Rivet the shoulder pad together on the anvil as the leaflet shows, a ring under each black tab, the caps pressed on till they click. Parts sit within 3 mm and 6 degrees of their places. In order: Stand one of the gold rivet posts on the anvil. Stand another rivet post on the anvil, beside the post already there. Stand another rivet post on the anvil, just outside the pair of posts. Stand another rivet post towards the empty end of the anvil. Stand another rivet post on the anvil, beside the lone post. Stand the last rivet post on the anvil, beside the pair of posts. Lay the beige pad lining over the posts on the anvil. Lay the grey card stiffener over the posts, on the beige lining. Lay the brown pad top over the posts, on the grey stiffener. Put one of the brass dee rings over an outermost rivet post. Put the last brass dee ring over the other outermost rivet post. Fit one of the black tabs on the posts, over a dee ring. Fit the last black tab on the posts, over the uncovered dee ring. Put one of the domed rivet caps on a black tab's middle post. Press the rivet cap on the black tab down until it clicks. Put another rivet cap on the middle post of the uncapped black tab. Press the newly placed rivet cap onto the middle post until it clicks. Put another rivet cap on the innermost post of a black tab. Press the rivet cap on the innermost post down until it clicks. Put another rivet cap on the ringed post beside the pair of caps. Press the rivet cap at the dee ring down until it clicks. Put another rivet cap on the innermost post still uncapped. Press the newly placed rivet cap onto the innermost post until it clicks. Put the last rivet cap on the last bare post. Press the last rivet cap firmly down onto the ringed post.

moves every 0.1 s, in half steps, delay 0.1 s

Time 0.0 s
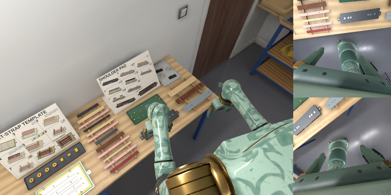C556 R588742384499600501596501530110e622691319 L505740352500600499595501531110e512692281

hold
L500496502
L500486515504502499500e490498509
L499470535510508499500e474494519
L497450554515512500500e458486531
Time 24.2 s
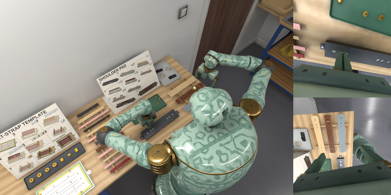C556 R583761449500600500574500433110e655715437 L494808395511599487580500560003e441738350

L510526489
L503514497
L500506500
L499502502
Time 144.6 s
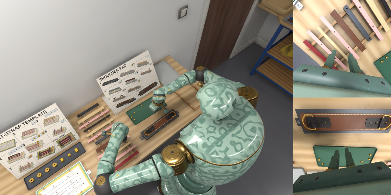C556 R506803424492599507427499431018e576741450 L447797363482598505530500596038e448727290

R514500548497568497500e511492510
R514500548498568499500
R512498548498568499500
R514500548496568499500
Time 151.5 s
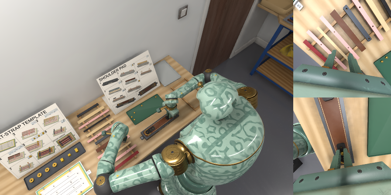C556 R529811415500600500439500579011e590751453 L447797364482598505530500595038e448727290

R500502500500500500505
hold
hold
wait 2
R502492500
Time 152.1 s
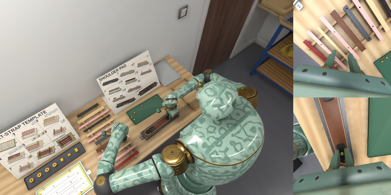C556 R529811415500600500439500579016e590751453 L447797364482598505530500595038e448727291

R504484501
R505486503
R505494505
R505498503
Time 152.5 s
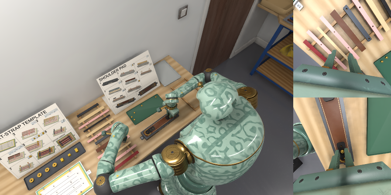C556 R530809415500600500439500579016e591750454 L447797364482598505530500595038e448727291

hold
hold
R500500500500500500484
hold
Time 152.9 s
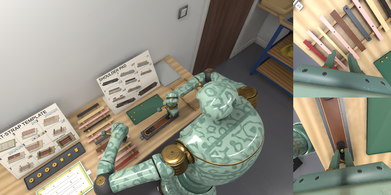C556 R530809416500600500439500579001e591750454 L447797363482598505530500595038e448727291

hold
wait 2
R502506500
R502512500
R500516500
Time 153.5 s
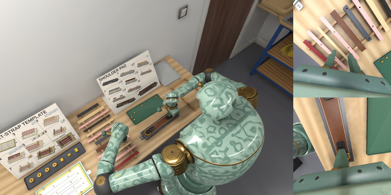C556 R530810416500600500439500579000e592751454 L447797363482598505530500595038e448727291

R502518500
R502518501
R502518501
hold
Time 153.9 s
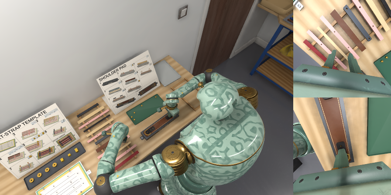C556 R530810416499600500439500579000e592751454 L447797363482598505530500595038e448727291

hold
R502508500 L507502521500514500480
R502500500 L515504542500532498500
R502490500 L520504563499548496500
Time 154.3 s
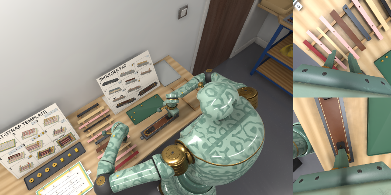C556 R530810415500600500439500579000e592751454 L448797366483598506537500593021e447729294

R502480500 L525504574499560494500
R505472503 L531506583497568495500
R510470508500500500518 L532508587497570495500
R526470520 L533508589495572495500
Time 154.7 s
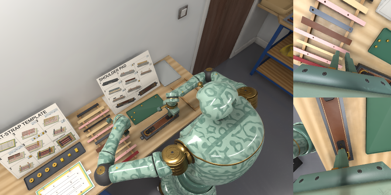C556 R530807416500600500439500579000e592749455 L452799380489599510569500572018e446732304

R543472532 L533508589495572497500
R558476543 L533506589496572499500
R564480548 L532506587496572499500
R561482546 L530506585496572499500
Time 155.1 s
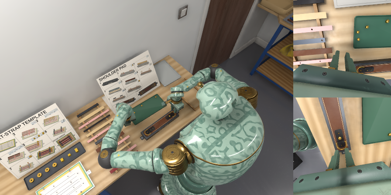C556 R540800424500600500439500579018e605744461 L460801401498600508598500521018e448738329

R554484542 L528508586494572500500
R544486534 L528512586494572501500
R533490525 L527516582495570503500
R519494512500500500500 L523526566497562503500
